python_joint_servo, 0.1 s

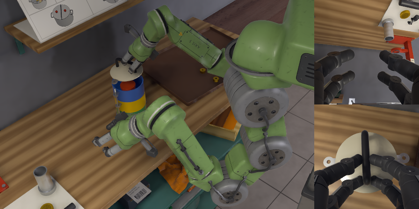R joints -27 -3 69 64 122 122 -112, 595 -7 250, 57 0 -82, 0 -100 1, 6, tips 19 -12 146, 18 11 146, -18 12 146, -18 -11 146. L joints 39 -15 32 140 151 146 16, 421 322 276, 75 1 -67, -2 100 0, 35, tips 18 26 147, 18 -26 146, -18 -26 146, -18 26 146. Torso joints 742. Base. Camera -103 784 997, 45 -59 -67, -83 -56 -6
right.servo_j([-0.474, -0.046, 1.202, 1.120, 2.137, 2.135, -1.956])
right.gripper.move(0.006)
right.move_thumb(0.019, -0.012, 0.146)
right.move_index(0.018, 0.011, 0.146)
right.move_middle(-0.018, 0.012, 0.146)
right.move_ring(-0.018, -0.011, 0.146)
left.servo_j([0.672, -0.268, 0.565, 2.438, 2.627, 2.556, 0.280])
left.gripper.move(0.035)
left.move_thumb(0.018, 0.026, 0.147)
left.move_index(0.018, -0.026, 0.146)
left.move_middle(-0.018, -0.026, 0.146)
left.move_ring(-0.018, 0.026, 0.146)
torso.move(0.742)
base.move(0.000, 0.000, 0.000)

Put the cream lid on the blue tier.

right.servo_j([-0.475, -0.060, 1.167, 1.146, 2.165, 2.089, -1.918])
right.gripper.move(0.000)
right.move_thumb(0.019, 0.000, 0.140)
right.move_index(0.018, -0.007, 0.137)
right.move_middle(-0.018, -0.007, 0.137)
right.move_ring(-0.018, 0.007, 0.138)
left.servo_j([0.674, -0.268, 0.564, 2.438, 2.629, 2.555, 0.280])
left.gripper.move(0.036)
left.move_index(0.018, -0.026, 0.147)
left.move_middle(-0.018, -0.026, 0.147)
left.move_ring(-0.018, 0.026, 0.147)
